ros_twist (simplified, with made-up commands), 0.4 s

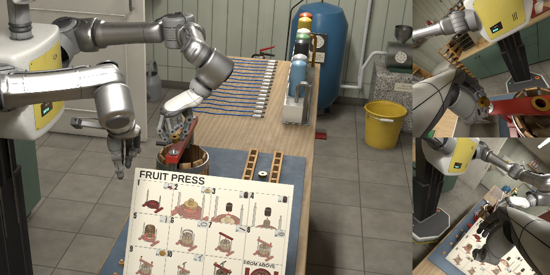R 477 -402 369, 0 1 -100, -9 100 1, 36, tips 14 25 134, 25 76 136, 7 77 136, -11 43 71. L 541 -118 319, 0 1 -100, 90 44 0, 19, tips 16 -34 133, 25 -71 135, 7 -68 135, -11 -47 60. Base. Camera 898 -1660 1110, -15 88 -45, 98 18 2

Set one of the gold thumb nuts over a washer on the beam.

right_twist: {linear: {x: 0.000, y: 0.001, z: 0.000}, angular: {x: 0.00, y: 0.00, z: 0.00}}
right_gripper: {position: 0.036}
right_thumb: {thumb_x: 0.000, thumb_y: 0.000, thumb_z: 0.000}
right_index: {index_x: 0.000, index_y: 0.000, index_z: 0.000}
right_middle: {middle_x: 0.000, middle_y: 0.000, middle_z: 0.000}
right_ring: {ring_x: 0.000, ring_y: 0.000, ring_z: 0.000}
left_twist: {linear: {x: -0.004, y: -0.010, z: -0.023}, angular: {x: -0.01, y: -0.02, z: -0.05}}
left_gripper: {position: 0.005}
left_thumb: {thumb_x: -0.005, thumb_y: 0.025, thumb_z: 0.013}
left_index: {index_x: 0.003, index_y: -0.012, index_z: 0.005}
left_middle: {middle_x: 0.001, middle_y: -0.012, middle_z: 0.003}
left_ring: {ring_x: 0.000, ring_y: 0.000, ring_z: 0.000}
cmd_vel: {linear: {x: 0.000, y: 0.000}, angular: {z: 0.000}}
